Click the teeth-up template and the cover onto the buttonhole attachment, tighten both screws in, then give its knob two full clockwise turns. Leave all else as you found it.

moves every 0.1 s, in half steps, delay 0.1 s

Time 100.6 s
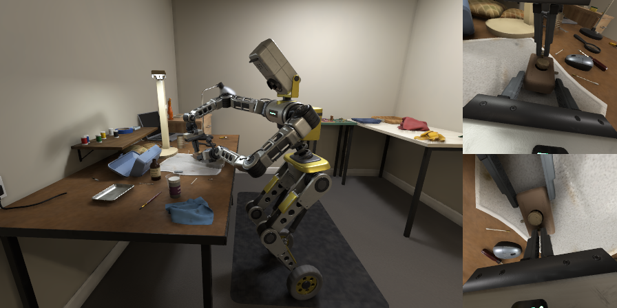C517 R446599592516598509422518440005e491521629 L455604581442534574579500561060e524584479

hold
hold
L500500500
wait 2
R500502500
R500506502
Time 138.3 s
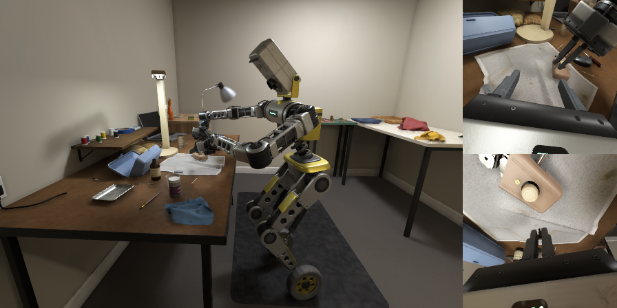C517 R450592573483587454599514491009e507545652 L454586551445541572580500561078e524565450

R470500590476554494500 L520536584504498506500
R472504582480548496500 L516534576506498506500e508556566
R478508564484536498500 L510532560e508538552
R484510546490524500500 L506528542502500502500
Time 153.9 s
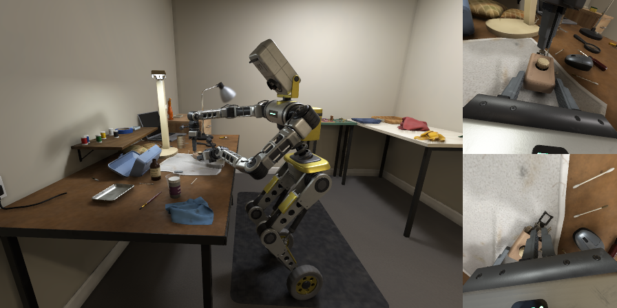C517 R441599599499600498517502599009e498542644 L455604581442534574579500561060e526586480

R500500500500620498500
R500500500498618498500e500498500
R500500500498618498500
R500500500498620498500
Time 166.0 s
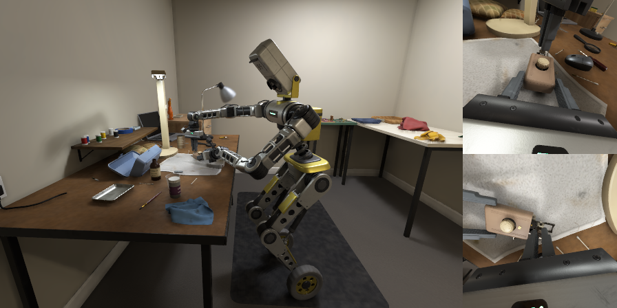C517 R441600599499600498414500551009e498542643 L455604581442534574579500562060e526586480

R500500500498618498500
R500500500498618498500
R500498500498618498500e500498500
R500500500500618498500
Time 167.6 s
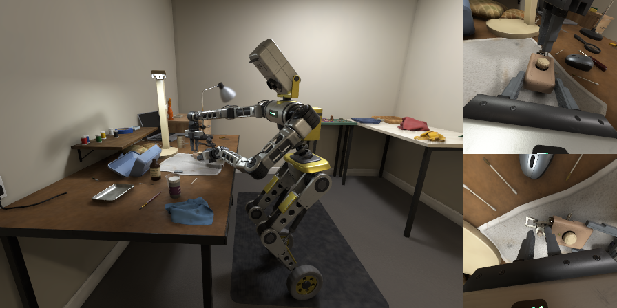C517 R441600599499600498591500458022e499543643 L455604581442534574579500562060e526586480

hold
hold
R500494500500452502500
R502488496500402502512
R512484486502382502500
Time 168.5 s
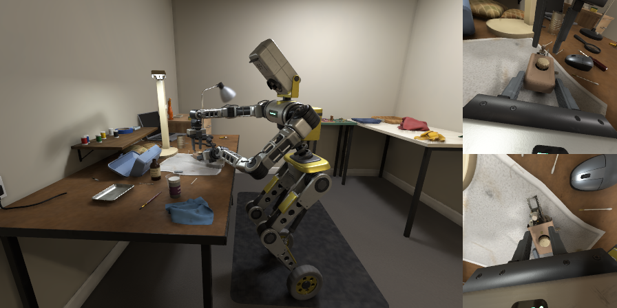C517 R447596592499600498576502565034e498542643 L455604581442534574579500562060e526586480

R522518472500382502500
R512518484500382502500
R504516496502382502500
R500508500502382502500
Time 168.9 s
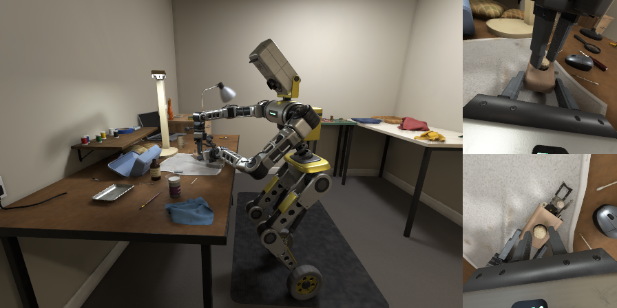C517 R451600587499600498497502600034e498542643 L455604581442534574579500562060e526586480

R500502500500382502500
R500500500500382502500
R500500502500382502500
R498500500500382502500
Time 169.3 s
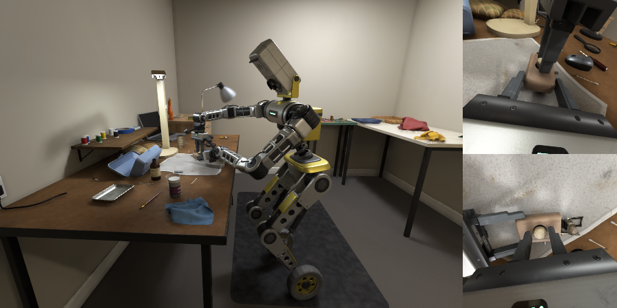C517 R451600587499600498421501561034e498543643 L455604581442534574579500562060e526586480

R498500500500390502500e500488502
R500500500500430502500
hold
hold
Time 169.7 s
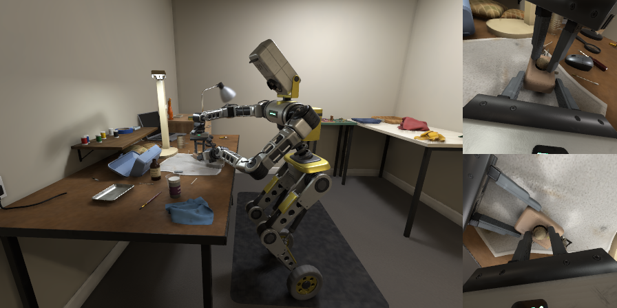C517 R451600587499600498400499501034e498541643 L455604581442534574579500562060e526586480

R500500500500500500500
hold
R500500500500500500481
hold
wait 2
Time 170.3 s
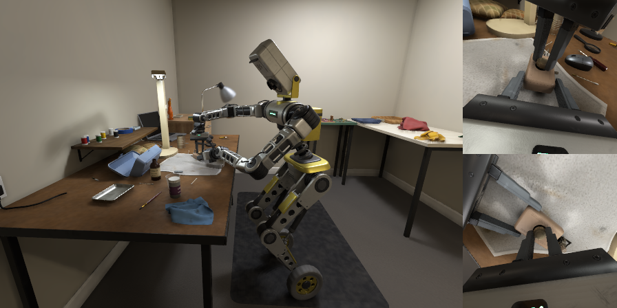C517 R451600587499600498400499501024e498541643 L455604581442534574579500562060e526586480

R500500500500508500500
R500500500500546500500
R500500500500588498500
R500500500500608498500
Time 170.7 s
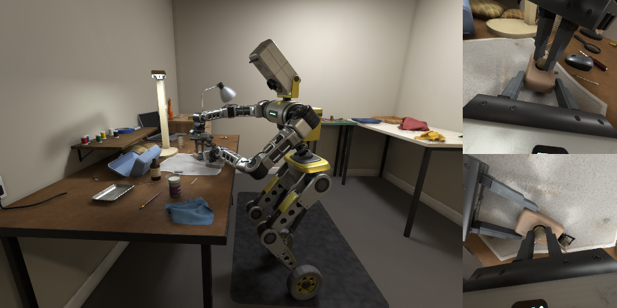C517 R451600587499600498403499525024e498541643 L455604581442534574579500562060e526586480

R500500500498610498500
R500500500498610496500
R500500500498612496500
R500500500498612498500
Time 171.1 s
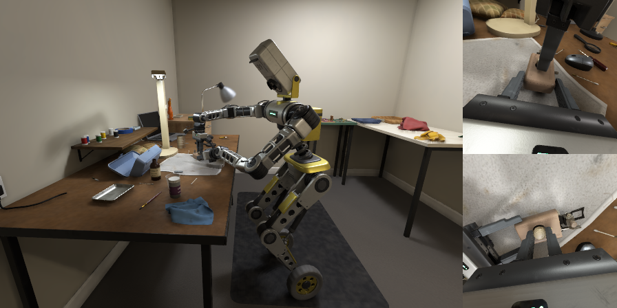C517 R451600587499600498453501588024e498542643 L455604581442534574579500562060e526586480

R500500500498612498500
R500500500498612498500
R500500500498612498500e500498500
R500500500498610498500
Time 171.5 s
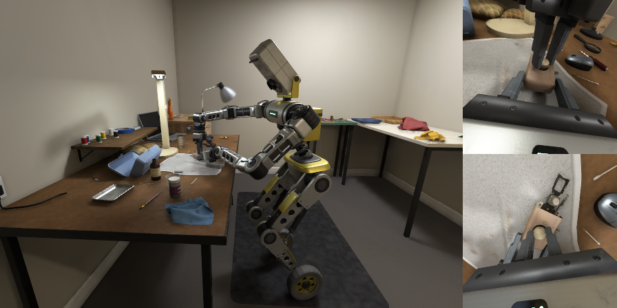C517 R451600587499600499534502594024e498544643 L455604581442534574579500562060e526586480

R500500500496610498500
R500500500498612498500
R500500500498612498500
R500500500498612498500
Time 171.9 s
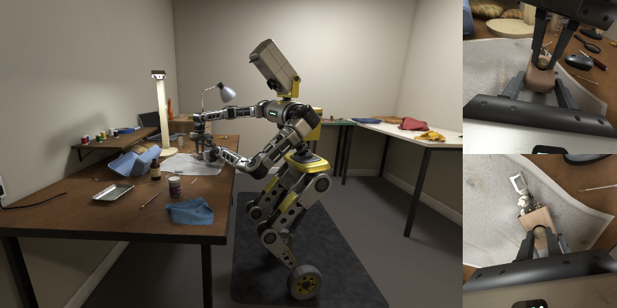C517 R451600587499600498593502538024e498544643 L455604581442534574579500562060e526586480

R500500502498604498500
R500500502498564498500
R500500502500522498510
R500500500500504498508
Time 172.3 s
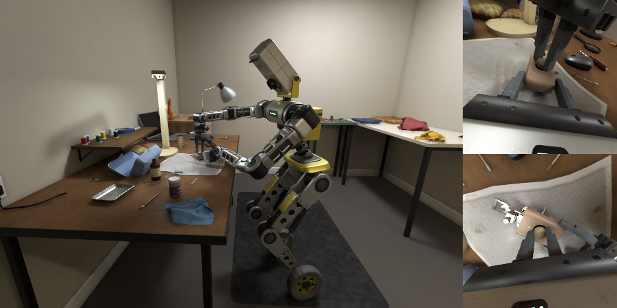C517 R451600587499600498598501479024e498545643 L455604581442534574579500562060e526586480

hold
hold
R500500500500492500500
R500500500500450502500e500492502
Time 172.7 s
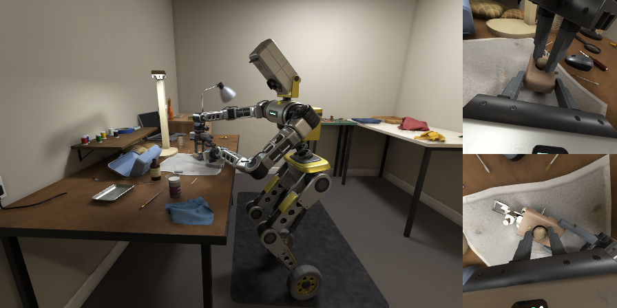C517 R451600587499600498598500479032e498545643 L455604581442534574579500562060e526586480

R500500500502406502500
R500500500502384502500
R500502500502380502500
R500500500500382502500
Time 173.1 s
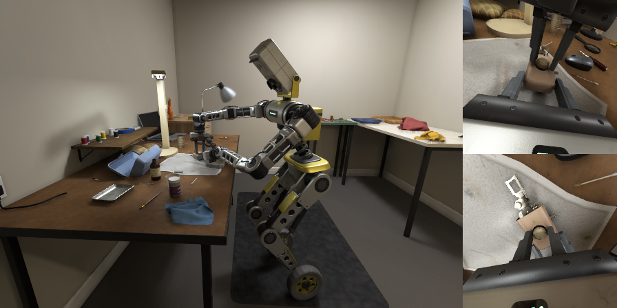C517 R451600587499600498589501546032e498544643 L455604581442534574579500562060e526586480

R500500500500382502500
R500500500500380502500
R500500500500380504500e500490502
R500500500500382504500
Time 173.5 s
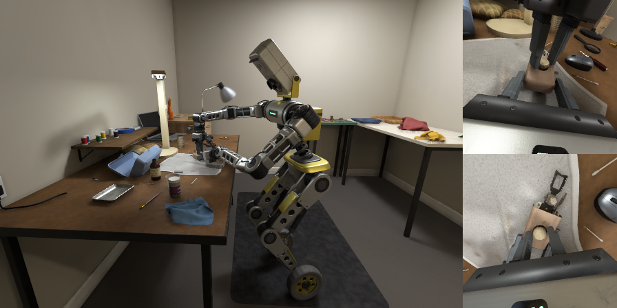C517 R451600587500600498519502598032e498544643 L455604581442534574579500562060e526586480

R500500500502382502500
R500500500502380502500
R500500500500380502500
R500500500500382504500
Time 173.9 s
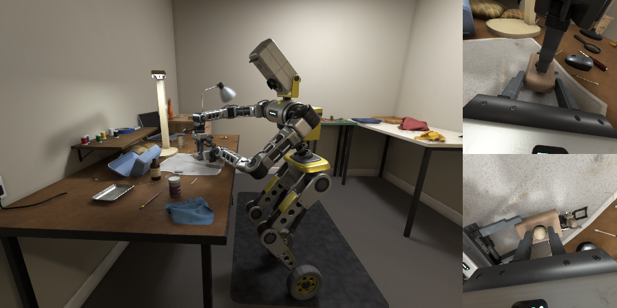C517 R451600587499600498435501576032e498542643 L455604581442534574579500562060e526586480

R500500500502382504500
R500500500502380502500
R500500500502380502500
R500500500500380502500e500490502
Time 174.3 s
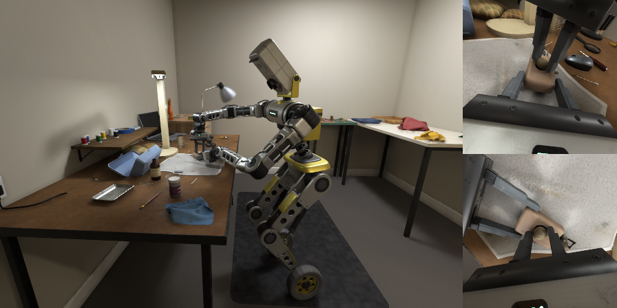C517 R451600587499600498400499497032e498542643 L455604581442534574579500562060e527586480

R500500500500382502500
R500500500502382502500
R500500500502380502500
R500500500500380502500
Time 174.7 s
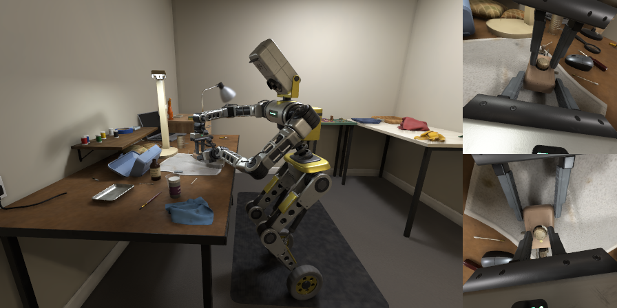C517 R451600587499600498439498420032e498541643 L455604581442534574579500562060e526586480

R500500500500390502500 L500500500
R500500500500432502500
R500500500500474500500
hold
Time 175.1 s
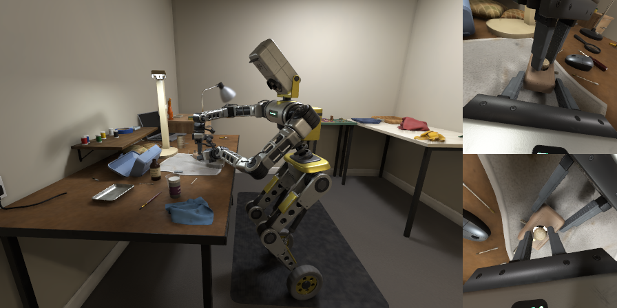C517 R451600587499600498499498400032e498541643 L455604581442534574579500562060e526586480

hold
R500500500500502500483
hold
hold
hold
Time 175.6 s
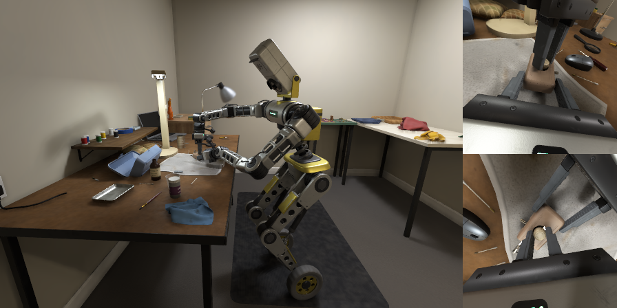C517 R451600587500600497500497400024e498541643 L455604581442534574579500562060e526586480

R498500500500508500500
R500500500500550500500
R500500500500594498500
R500500500500614498500e498496498
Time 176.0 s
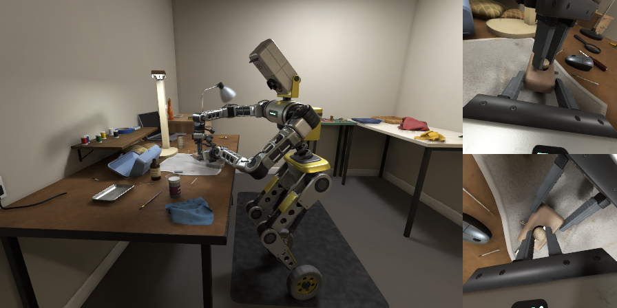C517 R451600587499600498484498401024e498541643 L455604581442534574579500562060e526586480

R500500500500618498500
R500500500498620498500
R500500502498620496500
R500500502498618496500
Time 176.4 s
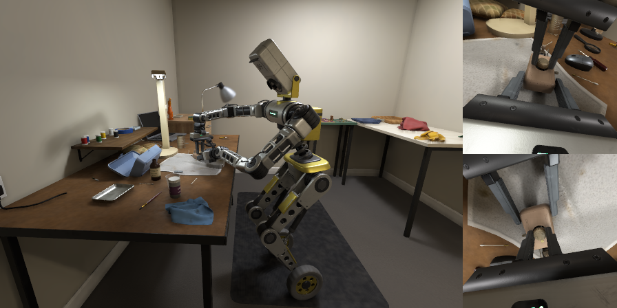C517 R451600587499600498414498449024e498541643 L455604581442534574579500562060e526586480

R500500500500618496500
R500500500500620496500
R500500500498620498500
R502500500498620498500e500498500
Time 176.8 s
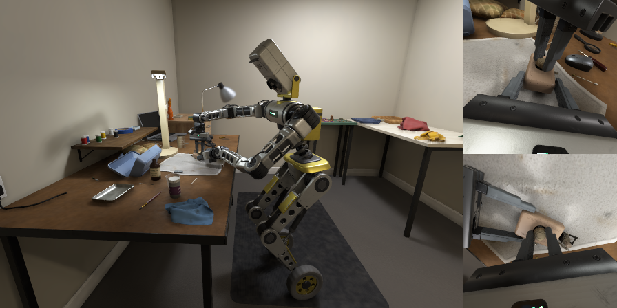C517 R451600587499600498406500535024e498542643 L455604581442534574579500562060e526586480

R502500500498620496500
R502500500498618496500
R500500500498618496500
R502500500498620496500
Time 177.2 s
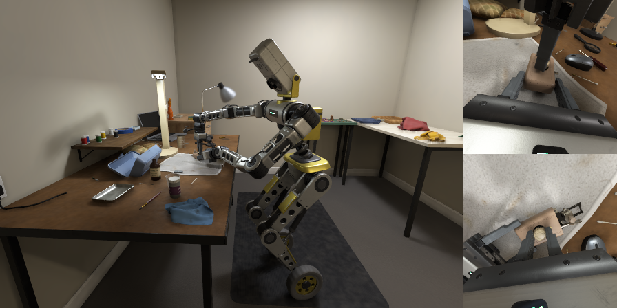C517 R451600587498600499469501595024e498543643 L455604581442534574579500562060e526586480

R502500500496620496500
R502500500496618498500e502498504
R500500500498618498500
R500498498498620498500
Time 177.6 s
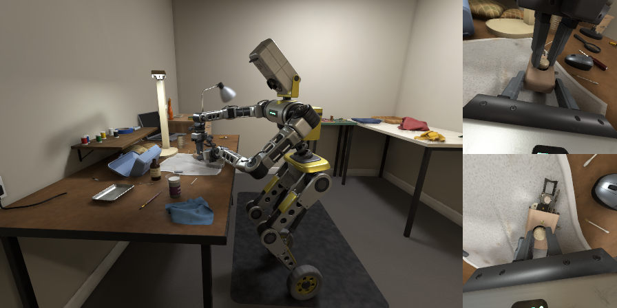C517 R451600587499600498555502584024e498543643 L455604581442534574579501561060e526586480

R500500498498620498500
R500500498496618498500
R500500500496610498500
R500500500498570498500
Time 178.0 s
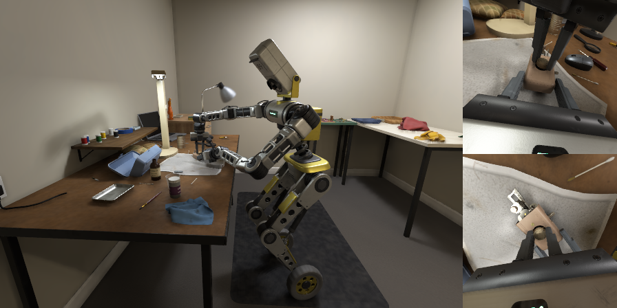C517 R451600587499600498600501510024e498544643 L455604581442534574579500562060e526586480

R500500500500526500510
R500500500500504500508
hold
hold
